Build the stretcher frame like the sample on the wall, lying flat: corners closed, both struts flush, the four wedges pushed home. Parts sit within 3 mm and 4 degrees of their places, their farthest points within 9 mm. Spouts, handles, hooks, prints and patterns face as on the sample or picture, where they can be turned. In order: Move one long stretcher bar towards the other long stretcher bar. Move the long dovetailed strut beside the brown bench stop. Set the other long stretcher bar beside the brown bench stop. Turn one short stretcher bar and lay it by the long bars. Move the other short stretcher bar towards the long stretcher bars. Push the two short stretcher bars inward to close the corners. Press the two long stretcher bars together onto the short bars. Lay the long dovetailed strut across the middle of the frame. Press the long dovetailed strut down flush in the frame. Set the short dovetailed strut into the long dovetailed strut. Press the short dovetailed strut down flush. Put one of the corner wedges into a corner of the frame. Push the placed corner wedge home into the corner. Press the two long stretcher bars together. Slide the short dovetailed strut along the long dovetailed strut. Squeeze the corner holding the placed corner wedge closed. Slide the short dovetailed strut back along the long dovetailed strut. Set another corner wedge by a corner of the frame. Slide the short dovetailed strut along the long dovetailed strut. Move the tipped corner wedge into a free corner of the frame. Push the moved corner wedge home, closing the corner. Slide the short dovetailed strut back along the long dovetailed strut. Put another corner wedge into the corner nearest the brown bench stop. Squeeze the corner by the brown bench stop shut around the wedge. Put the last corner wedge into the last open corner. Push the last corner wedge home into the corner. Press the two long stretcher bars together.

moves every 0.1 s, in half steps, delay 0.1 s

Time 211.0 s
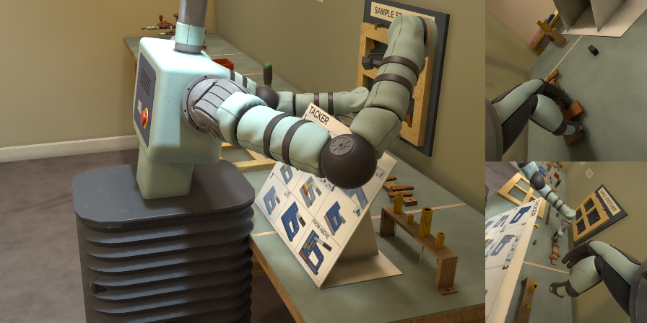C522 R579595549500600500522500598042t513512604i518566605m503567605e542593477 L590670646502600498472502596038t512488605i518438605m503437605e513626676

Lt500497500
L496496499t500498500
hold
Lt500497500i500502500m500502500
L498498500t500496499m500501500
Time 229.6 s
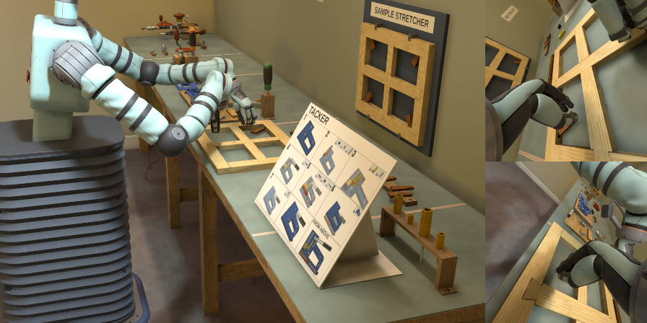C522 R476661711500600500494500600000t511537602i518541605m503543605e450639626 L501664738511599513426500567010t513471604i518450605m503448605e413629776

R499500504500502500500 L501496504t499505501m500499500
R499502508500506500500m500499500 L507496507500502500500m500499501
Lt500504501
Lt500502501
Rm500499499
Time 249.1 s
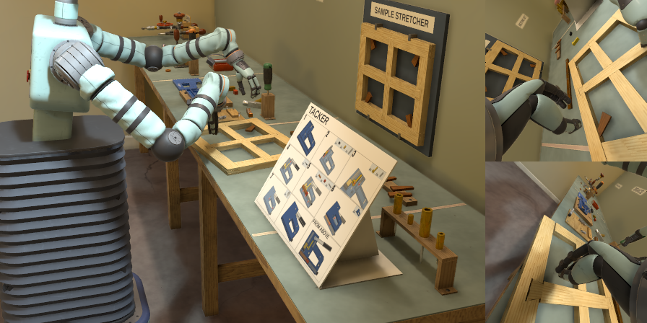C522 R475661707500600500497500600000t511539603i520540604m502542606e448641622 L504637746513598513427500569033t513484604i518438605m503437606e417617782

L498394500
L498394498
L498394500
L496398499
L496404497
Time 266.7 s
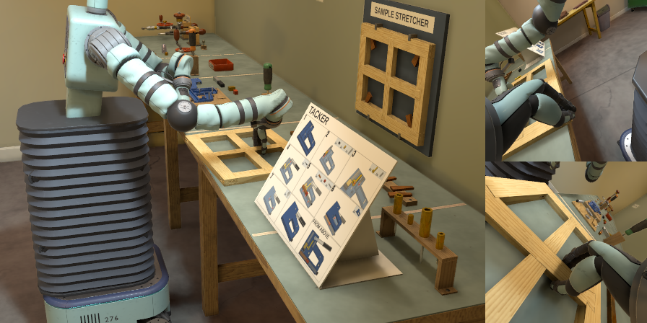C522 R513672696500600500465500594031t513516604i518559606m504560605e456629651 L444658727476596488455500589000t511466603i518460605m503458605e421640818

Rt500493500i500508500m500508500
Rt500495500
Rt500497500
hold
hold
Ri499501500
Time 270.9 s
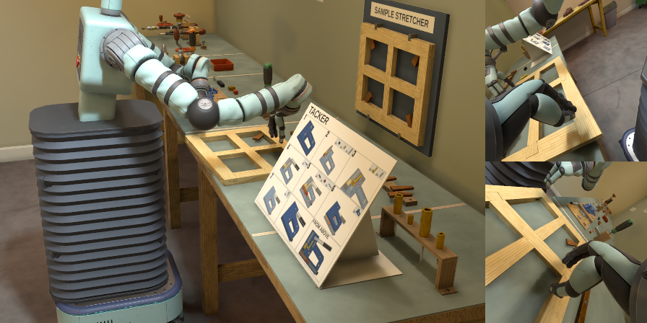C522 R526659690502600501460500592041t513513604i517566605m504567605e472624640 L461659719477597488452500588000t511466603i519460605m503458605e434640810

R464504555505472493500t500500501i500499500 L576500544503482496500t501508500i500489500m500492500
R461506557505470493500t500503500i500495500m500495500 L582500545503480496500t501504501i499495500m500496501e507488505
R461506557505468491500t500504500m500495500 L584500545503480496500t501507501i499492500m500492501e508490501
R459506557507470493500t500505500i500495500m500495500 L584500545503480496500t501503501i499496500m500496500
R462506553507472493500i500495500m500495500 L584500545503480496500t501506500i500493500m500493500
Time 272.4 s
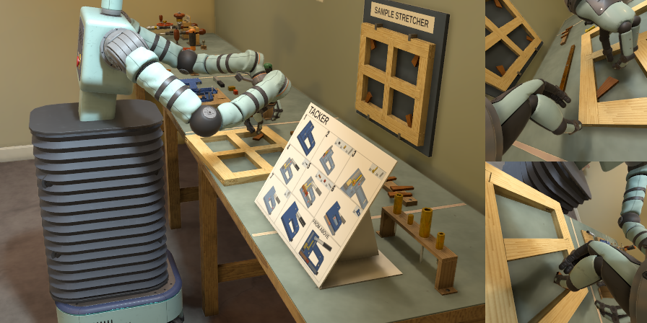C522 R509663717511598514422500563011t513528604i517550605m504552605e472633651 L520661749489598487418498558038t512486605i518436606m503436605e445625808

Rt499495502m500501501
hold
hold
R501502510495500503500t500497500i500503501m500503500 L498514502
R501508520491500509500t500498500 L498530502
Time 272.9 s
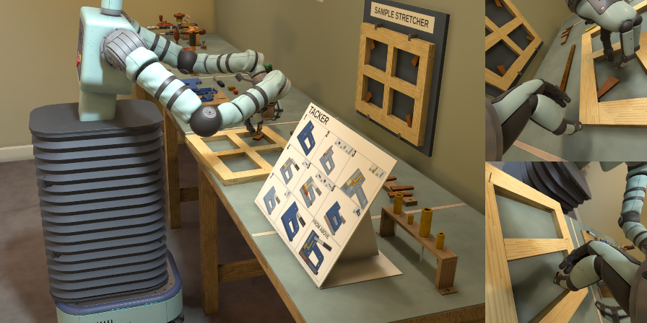C522 R509664717511599513422500563014t513526605i517552605m503552606e472633651 L521661749489599487418498557039t512486605i518435606m503435605e445625808

R504510527486500510500t500493500i500507500m500507500 L498534502
R504512529484500510500t500498500i500502500m500502500 L498530500
R502510527487500508500t500494500i500506500m500506500 L498526500
R501506520491500507500t500495500i500505500m500505500 L496522501
R501502510495500503500 L496512501
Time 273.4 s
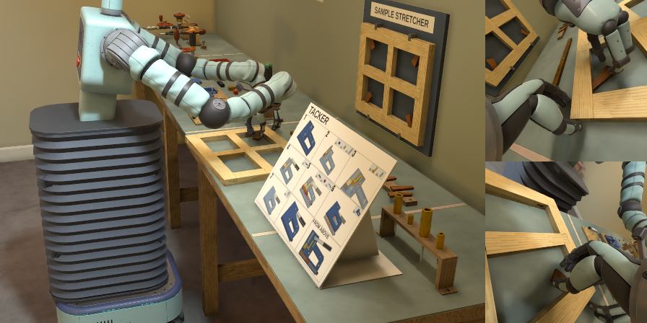C522 R510668723501600501422500562027t512520605i517559606m503559606e477630660 L521671749489598487418498557039t512486605i518435606m503435605e444629806

hold
hold
R496498499
R498506500
R498512502
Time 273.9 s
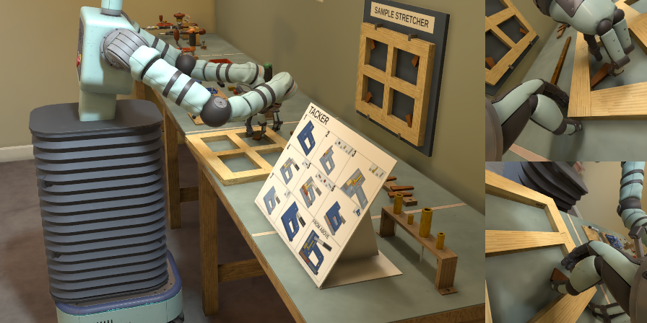C522 R511668724500600500422500563033t512517605i517562605m503562606e478629662 L521672749489599487418498557039t512486605i518435606m503435605e444629806

R498514502e494514513
R496512501
R493506505500500500500
R491500507
R489496506
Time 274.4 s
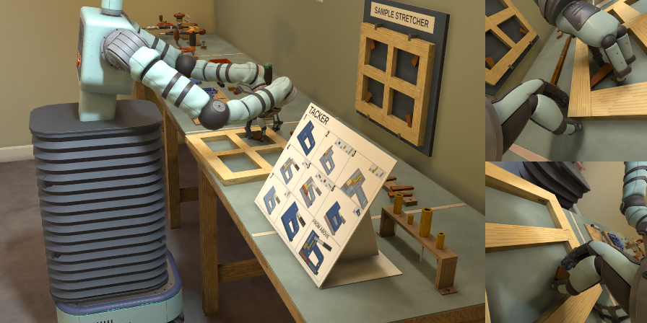C522 R510672725500600500422500562033t512517605i517562605m503562606e477632664 L521672749489599487418498557039t512486605i518435606m503435605e444629806

R487496508
R487496508
R489496508
R492490503
R494484497t501505500i500499500m500499500
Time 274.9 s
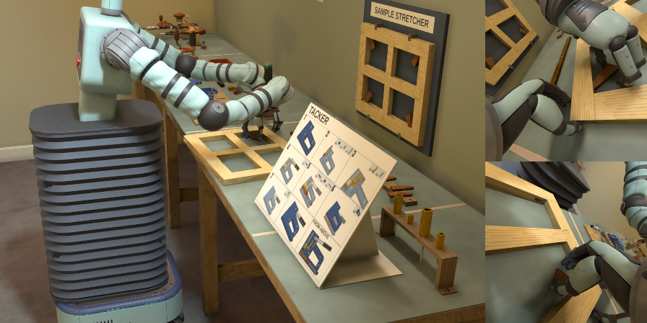C522 R508672726500600500422500563036t512514605i517562605m503562606e476633664 L521672749489599487418498557040t512488605i518435606m503435605e444629806

R495480491502500498500m500498500 Lt501498500
R492480487505500497500t501504500i500497500m500497500 Lt501498499
R492486487505500495500t501507499i500497500
R496494485507500495500t500510498i500494499m500497499 Lt501498499
R498498486507500495500t500503500i500497500m500497500
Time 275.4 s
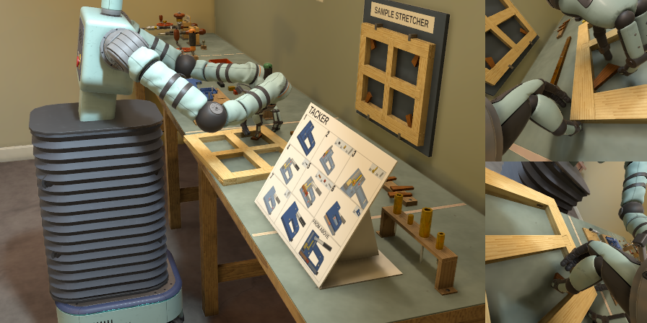C522 R507668723503600504422500563026t513520605i517559605m503560606e475633659 L521672749489599487418498557040t512487604i518435606m503435605e444629806

R498498486507500495500t500502500i500498500m500498500 Lt501498500
R498498486507500495500t500505499i500495499m500497499
R498498486507500493500t500503500i500496500m500496500
R496500485507500493500i500498500m500499500
R498502486507500495500t500505499i500497500m500498500
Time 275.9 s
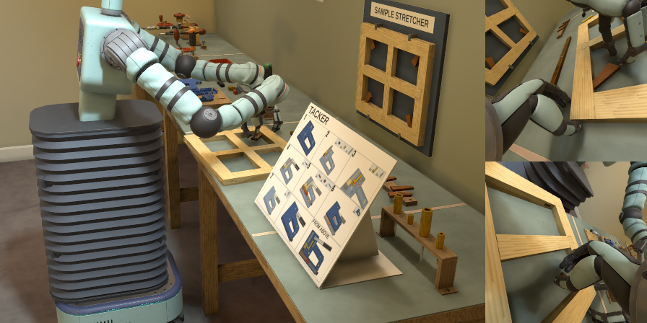C522 R507669719509599511422500563015t513527604i517553605m503555605e472635654 L521672749489599487418498557039t513486604i518435606m503435605e444629806

R497512492t500498500i500501500m500499500 Lt501499501
R498520498502500498500t500503499i500497499m500498499
R503514507t500498501i501500500m500499500 L496496497
R506502513t500502500i500498500 L493496495
R508498515t500507498i500495499m500498500 L493496495t501499500
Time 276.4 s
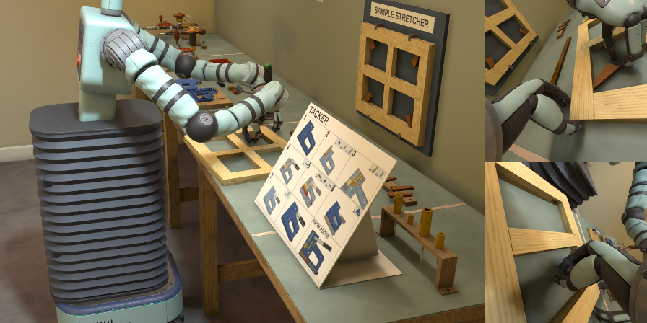C522 R507672718511598514422500562011t513528604i518551605m504553604e469638653 L521672749489599487418498557039t513486605i518435606m503435605e444629806

R508496515t501514495i499491497m500496499 L493498495
R508496513t500497501i500502501m500500501 L491498495498500500500
R508494515 L489496492
R510494518 Li502503500
R510494518m498503501 L491498491t504498500i503505500
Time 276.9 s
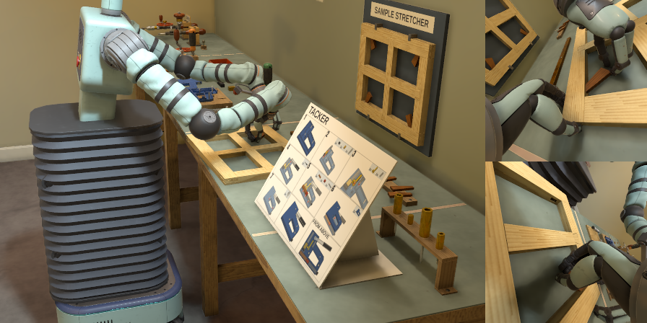C522 R510673721511599513422500562007t513531603i517550605m505550605e471637657 L520672748489599487418499557042t510488605i515431606m503435605e443630806

R508494515i500502500 Lt504493499i504503500m500502500
Rm497502501 Lt505483497i503509499m500505499
Ri500502500 Lt507472494i503518498m501508498
Ri500501500 Lt508467491i503523497m501509497
Rm497502501 Lt508470492i504522497
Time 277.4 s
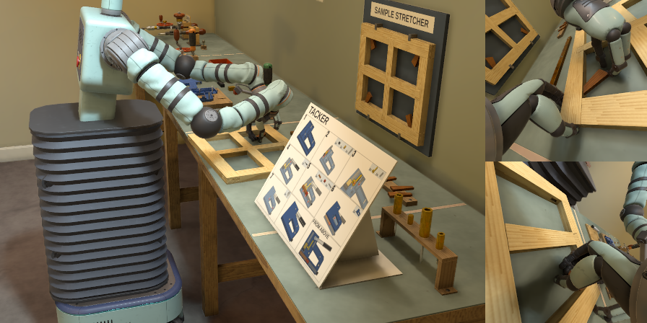C522 R511673723511599513421500562012t513527604i518552605m505551605e472637658 L520672749490599487417499556041t506486604i513428605m503438605e443630806

Lt508475494i504519498m501505498
R502496512 L488496484t508480496i504516499m500504499
R504496515 L487496482t508485498i504513500m500502500
R506494517i500500501m497503502 L485496478t507490499i504510500m501501500
R507494519 L485498478t507493500i505509500m501500500
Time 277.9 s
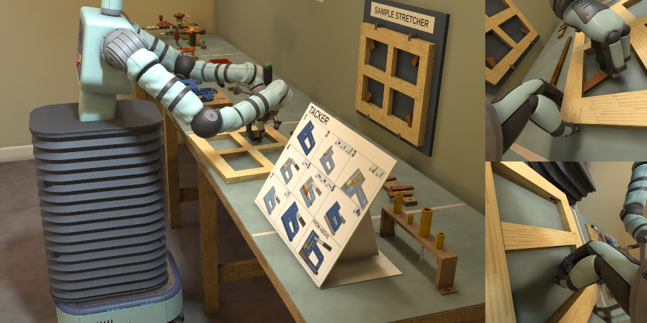C522 R511673723510599513421500562013t513527604i518552605m505553605e472637659 L520672748490599487417499556041t506485604i513426605m502437605e443630806

L485498480
Rm496497499 Lt507491499i505512500m501502499
Rm496495499 Lt508485498i505517500m501505499
Lt508480496i505520499m501507499
Ri501501500m496494498 Lt508477495i504522499m501508499
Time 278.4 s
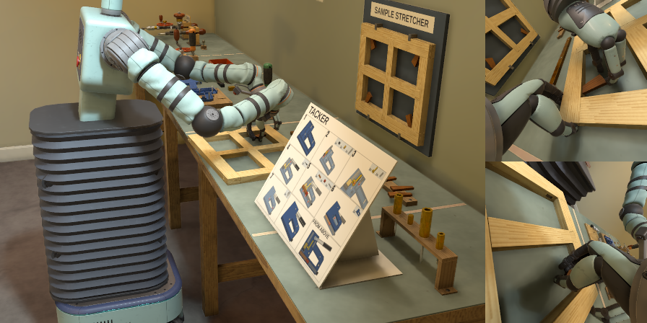C522 R511672724510599513421500561015t513527604i517551606m504557607e472636660 L519672747490599487417499555042t506484604i513424605m502436605e443630806

R509496509m497493498 Lt508479495
R512496512m497493498 L482498483t508481496i505520499m501507498
R515496510m497492498 L481498481t508484497i505519499m502507498
R515496510i500501499 L479498481t508487498i506517500m502506499
R514496512m497491497 L481498479498506502500t508489498i506516500m502505499
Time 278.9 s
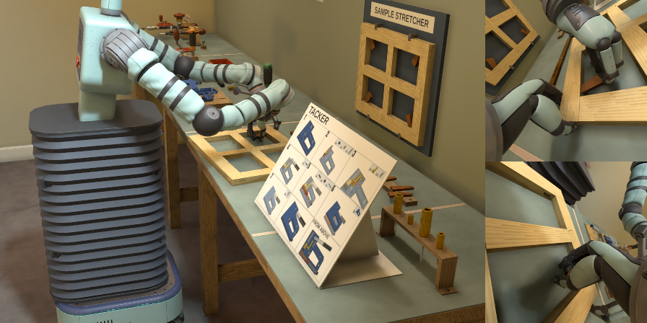C522 R512672724510599513421500561015t513527604i519553606m504555606e473636661 L519672747490599487416499555041t505482603i511423604m501435605e443631806

Ri499499499 L483498481t507490498
Ri499499500 Lt507490499
L483498479t506488498i507519501m503507499
Rm498496499 Lt507483497i507522500m503509499
R513494510 L483498481t507483496
R515494508i500499501m498497500 L481498481i507523500m503509498
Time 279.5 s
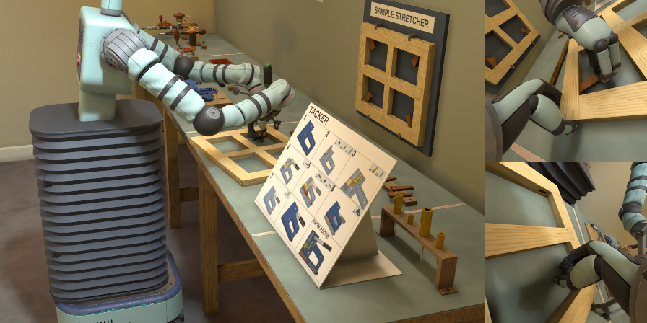C522 R512673724510599513421500561012t513527604i518553605m503550604e473636661 L519672747491599487416499554042t507482604i510421604m501434605e442631806

R515494508 L481498481t507485496i507522500m503509498
Rm498496499 L481498481t507486497
R513496510
Ri500497499m497493498
Lt506487497i507521500
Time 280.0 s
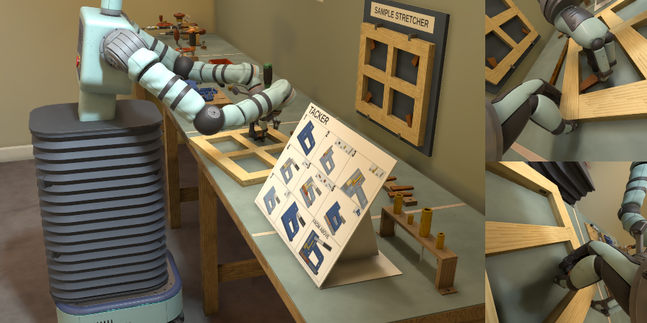C522 R513672724510599513421500561015t513527604i518553606m504555606e474635661 L518672747491599487416499554041t507480603i510421604m501433605e442631807

R503496505 L488498486m503509498
R496496497m497491497e494508501 L495496495
R493492493m498491498 L497492504t506488498m502508499
R491484491m499493498 L499486508t504489498i506518500
R493470493i500501500 L499470508t503491498
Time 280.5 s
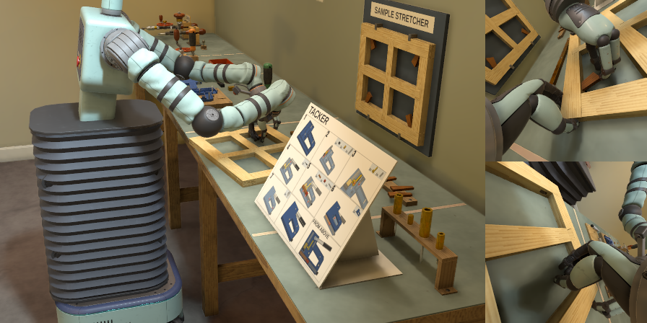C522 R512672723511598514421500561011t513527604i518551605m502550605e472636659 L519672748490599486417499555036t511480604i513425605m503438604e442631807

R496452497500502500500m500498499 L497454504t501495499i502510500
R498448502m501499499 L496450499t501499500i501507500
R498454502i500501500m501500499 L496456499t500501501i501505500m500500501
R498468502m501501499 L496472499t500502501i501503500m500499501
R498482502m500501499
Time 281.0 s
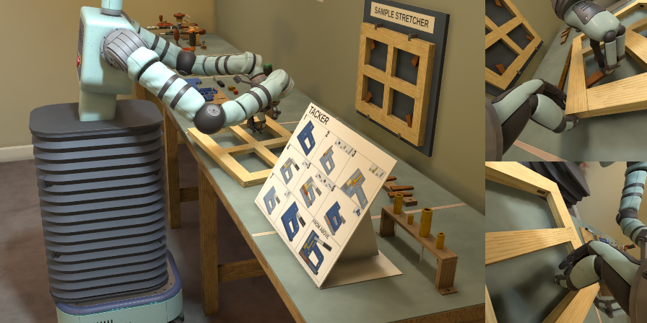C522 R512664721511599513422500562010t513527604i518551605m502548605e474632656 L519663749489598486418499557027t513477603i517434605m503441604e444627809

Rm500501499 L496496501t501501500i501501500
hold
Rm500501499 Lt501501500
R498494502 Lm500499500
R498500502m500501500 L496504499
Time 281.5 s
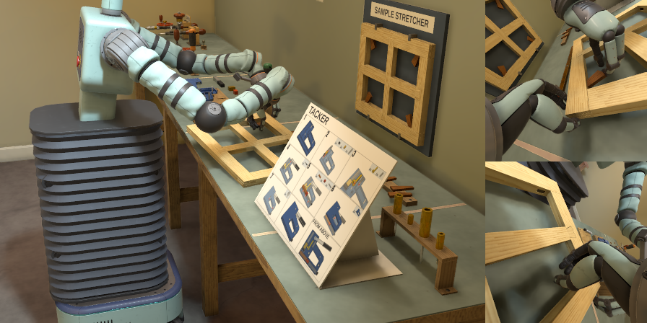C522 R512662721511599513422500562012t513527604i518552605m502551604e475631655 L519661749489598486418499557031t513481604i518435605m503441605e445626809

R497510504 L496516501
R497518504 L496522501
R495520503m501500500 L496524501i500499500
R496518501 L496524501
R498516502 L496520501
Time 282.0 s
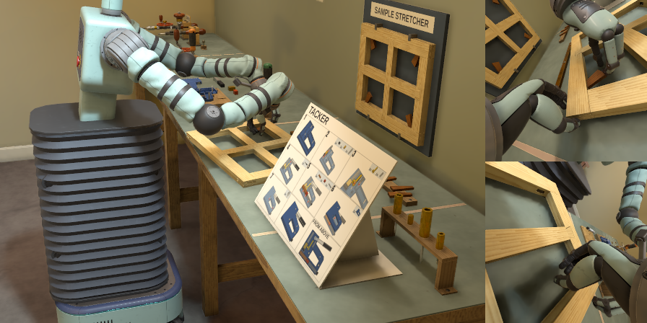C522 R512666722511599513422500562013t513527604i518552605m503552605e473634657 L519666749489598486418499557032t513482604i517435605m503440605e443628809

R498514502 L498516502
R496510501 L498512502
R496508501m500501500 L496510501i500501500
R498506502 L496510501
R498502502
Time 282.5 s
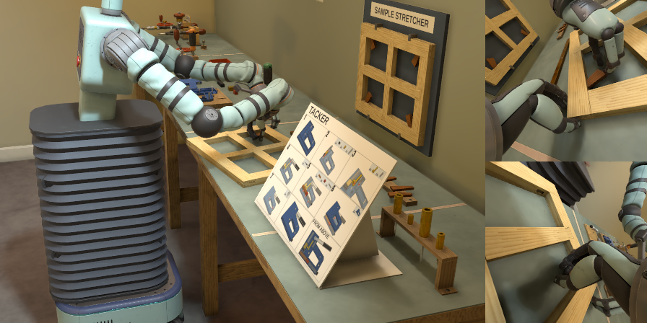C522 R512671722511599513422500562013t513527604i518552605m504552605e472636658 L519671750489598486418499557032t513482604i517434605m503440605e442630808

L498500500
Rm499500501
hold
Lt500499500
R495496495 L501496506
R490496486e493508495 L506496515
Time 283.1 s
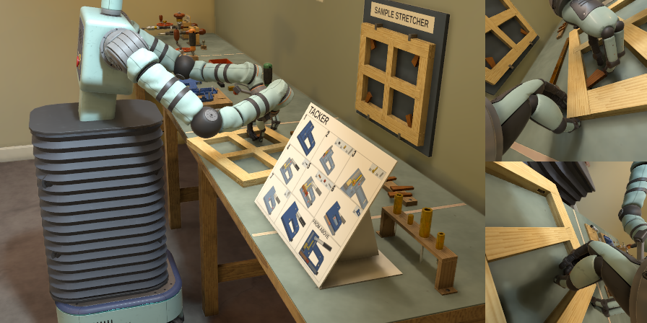C522 R511672722511599514422500562013t513527604i518552605m503552605e472636658 L519672749489598486418499557032t513482604i517435605m503440605e442631807

R490488486 L506486515t500502500i500502500m500498500
R493474493 L501472508t500505500i501500500m500495500
R496460497 L497458504
R496450499 L497450504i500499500
R496454499 L498454502
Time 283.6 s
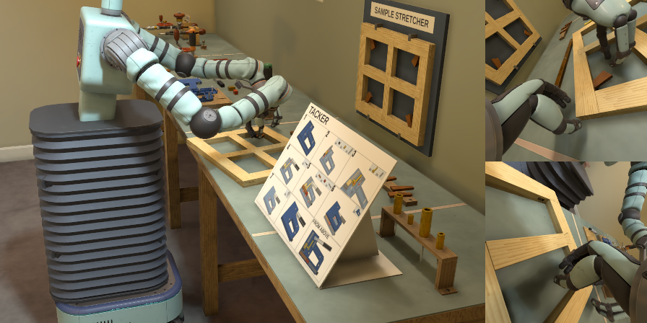C522 R510667720511598514422500562013t513527604i518552605m503552606e472635655 L520667752489598486418499557037t512485604i518435605m503436605e443628809

R498462502 L498464502
R498476502 L498476502
hold
hold
R490496484498506502500t500499500i500501500m500501499
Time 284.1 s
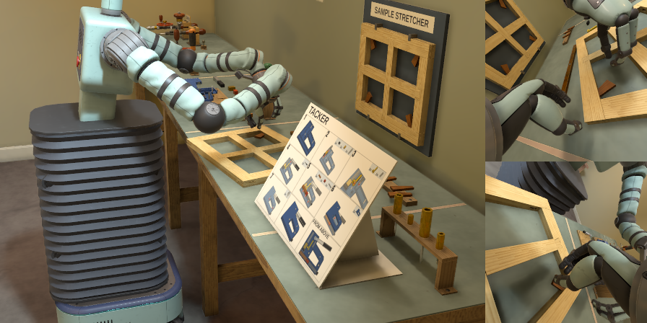C522 R510659720511599513422500562013t513527604i518552605m503552606e474631653 L521660752489598486418499557039t512486604i518435605m503435605e445625810

R483496465495512503500t500497500i500503500m500503499
R474496442495518505500t500494500i500506500m500506500
R466494426493524507500t500497500i500502500m500503500
R462494418493526509500t500493500i500506500m500506500e454494427
R462496414492528511500t500497500i500502500m500502500e448492428
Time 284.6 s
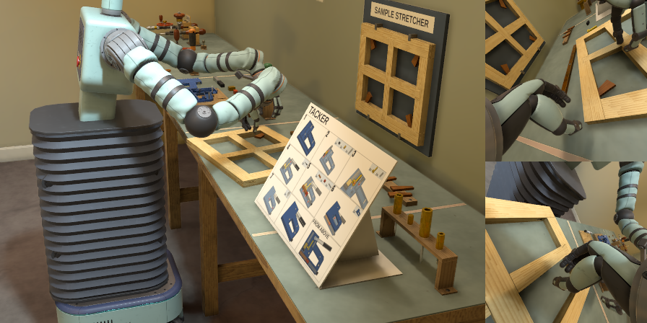C522 R505659707509599508431500573021t513523604i518556605m503557605e468630640 L521660752489598486418499557039t512486604i518435605m503435605e445625810

R464496416492528511500t500493500i500507500m501507500
R467496424493524509500t500498500i500502500m501502500
R474496444495518507500t500493500i500507500m500506500
R481496463495512505500t500493500i500507500m500506500
R488496482497506504500i500506500
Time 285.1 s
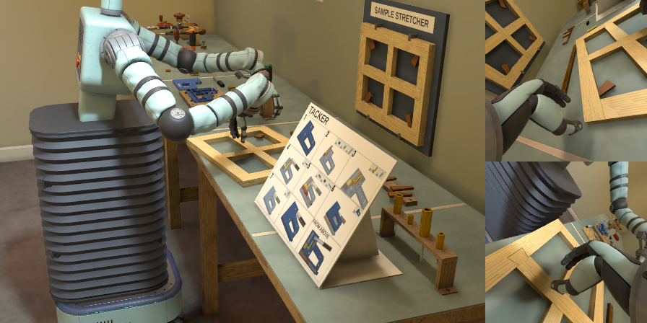C522 R496659686502600501450500587033t513517605i518562605m504562605e454626622 L521660752489598486418499557039t512486604i518435605m503435605e445625810

L498496502
R498498500
hold
R498500502
R498516502
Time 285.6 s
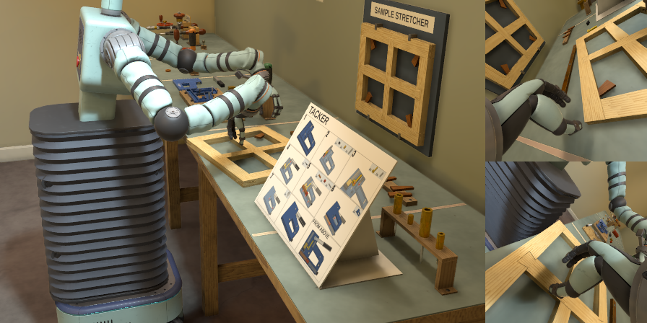C522 R495659683500600500452500588045t513511605i518568605m504568605e452625620 L521660752489598486418499557039t512486604i518435605m503435605e445625810

R498534502
R498540500
R498538500e491530517
R498534502
R498526502
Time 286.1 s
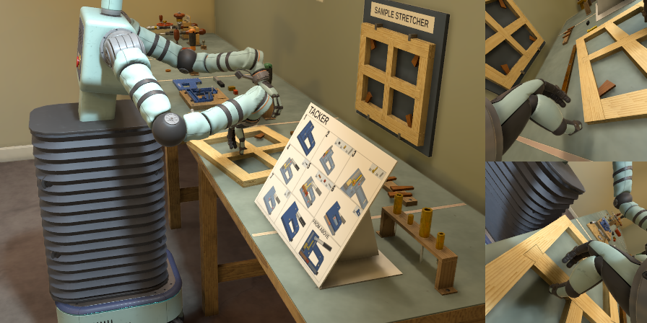C522 R495667683500600500452499588045t513511605i518568605m504568605e450631623 L521660752489598486418499557039t512486604i518435605m503435605e445625810

R498514502
hold
hold
Rt500504500i500497500m500497500
Rt500506500i500495500m500495500
Ri500495500
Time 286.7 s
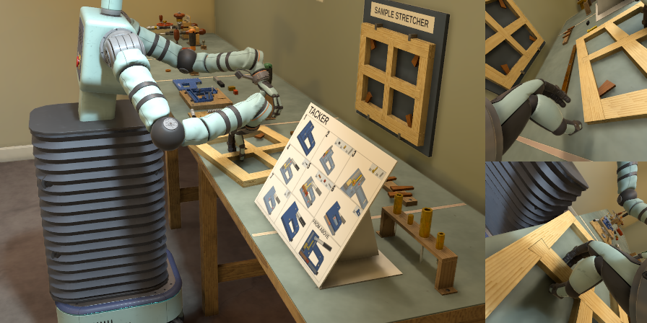C522 R495672684500600500452500588044t513511605i518568605m504567605e448633624 L521660752489598486418499557039t512486604i518435605m503435605e445625810

Rt500505500i500495500m500495500
Rt500504500i500495500m500495500
Rt500504500i500495500m500495500
Rt500501500i500495500m500495500
Rt500503500i500499500m500499500
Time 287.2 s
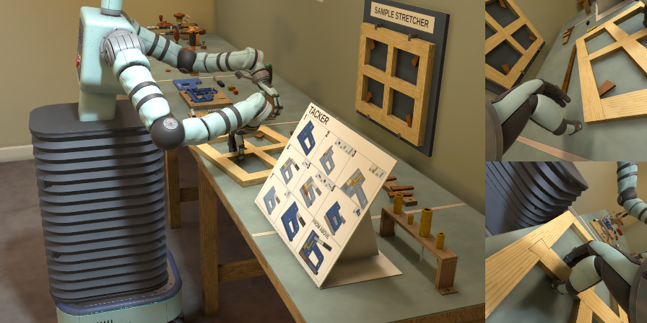C522 R495672684500600500452500588030t513517605i518560605m504559606e448633624 L521659752489598486418499557039t512486604i518435605m503435605e445625810

R498496500t501509498i500495499m500498499
Rt501516496i500492498m500496498
Rt501517495i500491497m500495498
Rt501517496i499489497m500493498
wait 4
R497496504
R492496511498504500500
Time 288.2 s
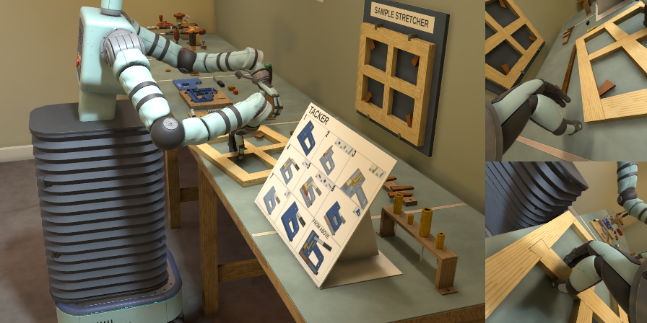C522 R495672683500600500452500588027t513519604i517559605m503559605e448633624 L521660752489598486418499557039t512486604i518435605m503435605e445625810

R485496520498506500500
R482496526500506500500
R481496530500506500500
R480496529500508500500
R480496527500508500500
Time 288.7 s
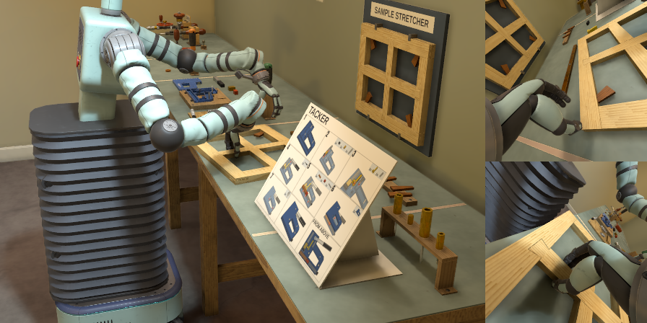C522 R491672689500600499457501590027t512519605i517558605m503559605e448635625 L521659752489598486418499557039t512486604i518435605m503435605e445625810

R482496528500506498500
R482496528502506498500e494518513
R482496526502506500500
R485496522500506500500
R490496515500504500500
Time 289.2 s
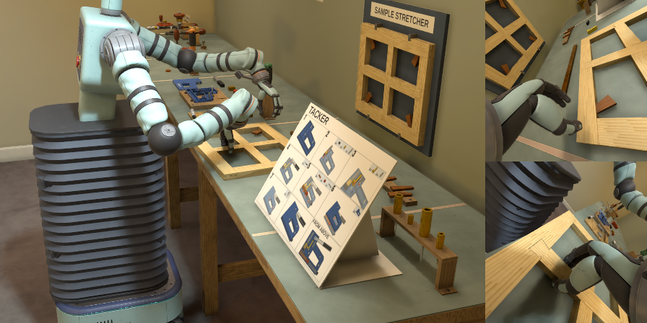C522 R487672696500600500463500593027t512519605i517558605m503559605e446638627 L521660752489598486418499557039t512486604i518435605m503435605e445625810

R495496505
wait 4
R498496500
hold
hold
Rt501513497i500492499m500495499
Rt500504499i500497499m500498499
Rt500499500i500501500m500501500
Rt500499500m500501500
Rt500498500i500502500m500502500
Rt500498500i500502500m500502500
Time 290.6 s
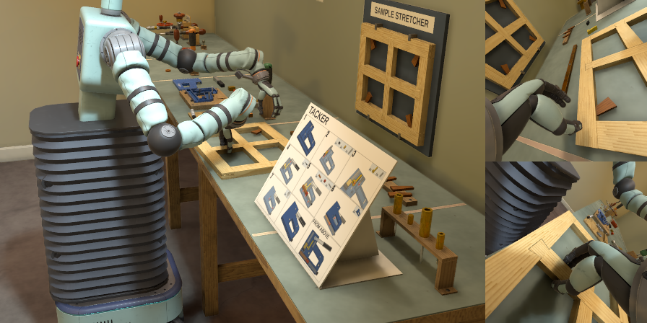C522 R486672697500600500464500593031t512517605i517561605m503561605e445639627 L521659752489598486418499557039t512486604i518435605m503435605e445625810

Rt500494500i500506500m500505500
Rt500493500i500506500m500507500
Rt500495500i500505500
hold
hold
hold
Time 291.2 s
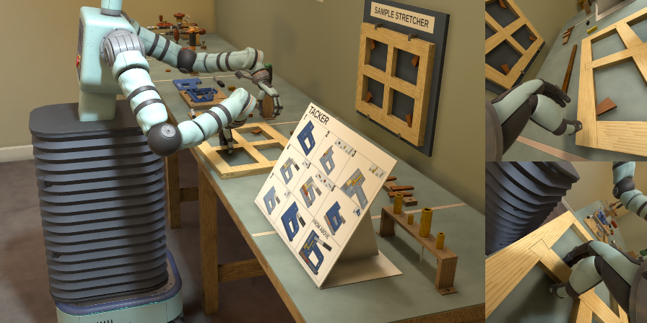C522 R486672697500600500464500593045t512510605i517567605m503568605e446639627 L521660752489598486418499557039t512486604i518435605m503435605e445625810

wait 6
R498494500
R498482500
R498470502
R498458502
R498450502
R498452502
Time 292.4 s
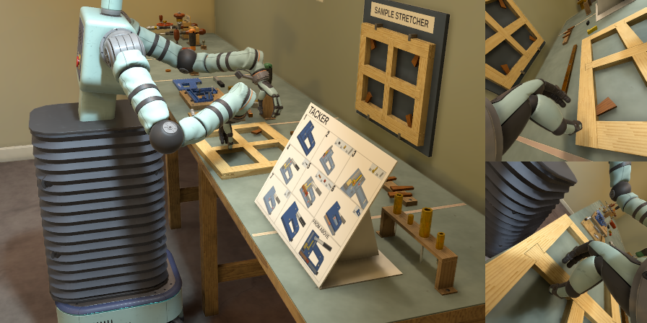C522 R486666697500600500464500593045t512510605i517567605m503568605e448635625 L521660752489598486418499557039t512486604i518435605m503435605e445625810

R498462500e514484498
R498478500
hold
hold
hold
R502476500500504500500 L498480502
